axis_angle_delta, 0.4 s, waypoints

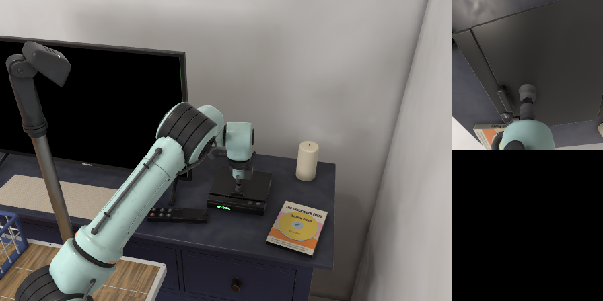R 499 537 45, 0 0 -100, 0 100 0, 0. Camera 693 -474 882, -19 81 -56, 97 22 0

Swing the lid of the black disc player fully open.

position: -0.1 0.4 2.4; rotation: -1.00 0.01 0.00 13.2
